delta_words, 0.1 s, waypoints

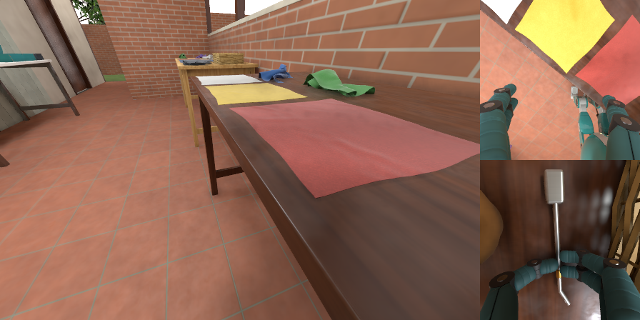R 574 103 118, -7 100 -3, -91 -7 -42, 1, tips 0 -11 129, 12 7 131, -12 7 131. L -72 -119 408, 0 100 0, 83 0 -57, 126, tips 0 75 145, 12 -74 147, -12 -74 147. Base. Head 34 34. Camera 108, 0 56 83, 100 0 0

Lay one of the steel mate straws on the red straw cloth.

R up 5 close 1t500502498i500497498m500498498 L right 0 tipaway 0 B500500500 E496495
